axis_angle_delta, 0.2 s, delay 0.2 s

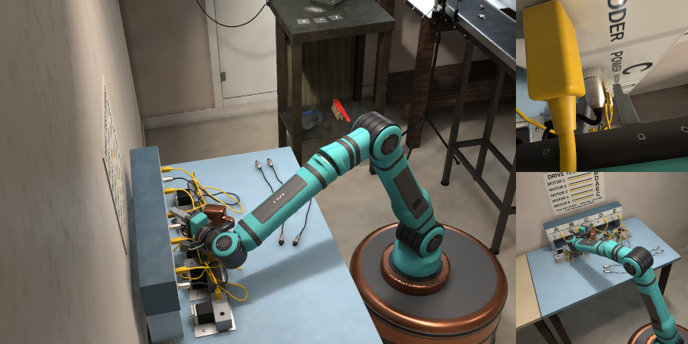R 938 19 151, 50 -86 1, -1 1 100, 32. Base. Camera 1072 1379 1283, -23 -77 -59, -95 31 -4

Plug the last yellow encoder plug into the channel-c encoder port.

position: -0.5 0.9 -0.1; rotation: -0.06 0.12 -0.99 0.6
base: 0.0 0.0 0.0
